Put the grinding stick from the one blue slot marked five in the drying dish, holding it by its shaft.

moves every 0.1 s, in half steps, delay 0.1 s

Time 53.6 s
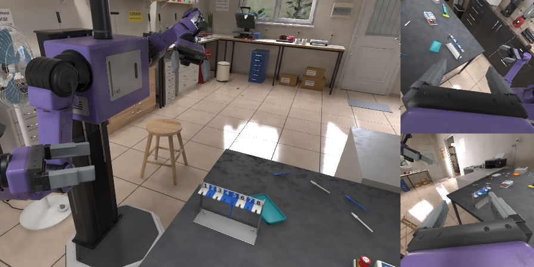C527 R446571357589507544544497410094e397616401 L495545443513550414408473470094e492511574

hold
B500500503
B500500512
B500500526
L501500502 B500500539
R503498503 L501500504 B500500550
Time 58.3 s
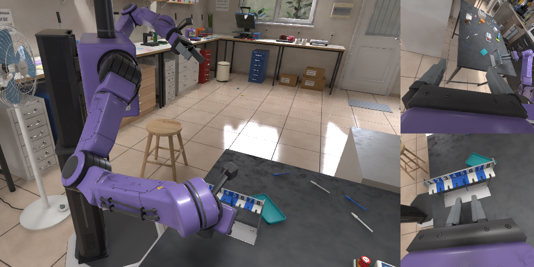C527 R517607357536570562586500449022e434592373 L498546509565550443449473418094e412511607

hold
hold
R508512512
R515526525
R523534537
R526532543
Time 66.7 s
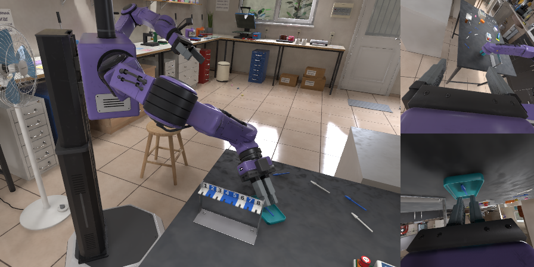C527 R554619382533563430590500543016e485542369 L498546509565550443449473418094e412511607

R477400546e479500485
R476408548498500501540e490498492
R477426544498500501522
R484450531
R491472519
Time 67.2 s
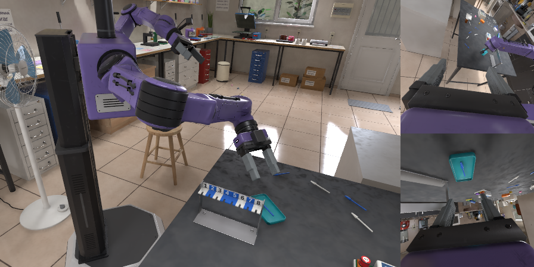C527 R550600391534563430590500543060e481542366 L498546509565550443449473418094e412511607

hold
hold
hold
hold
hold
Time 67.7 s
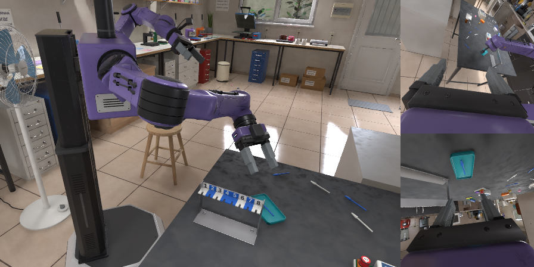C527 R549598393533563430590500543060e482541367 L498546509565550443449473418094e412511607

hold
hold
hold
hold
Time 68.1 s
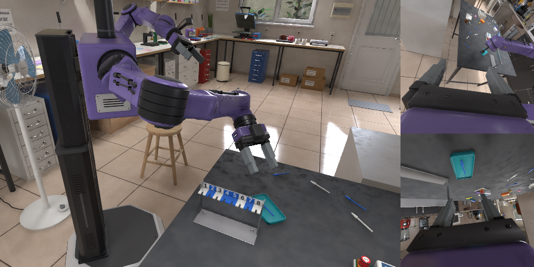C527 R549598393533563430590500543060e482541367 L498546509565550443449473418094e412511607

hold
hold
hold
hold
hold
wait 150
done
